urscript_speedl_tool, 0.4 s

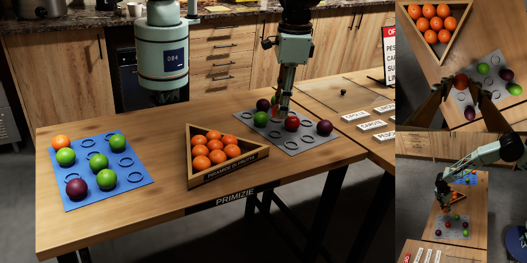R 274 459 887, 1 100 1, 12 -1 99, 51. Base. Camera 591, 1 53 85, 100 -2 0

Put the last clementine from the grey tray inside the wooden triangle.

speedl(in_tool([0.155, -0.156, 0.033, 0.01, 0.00, -0.28]), a=5)
rq_move(185)
set_base([0.000, 0.000, 0.000])
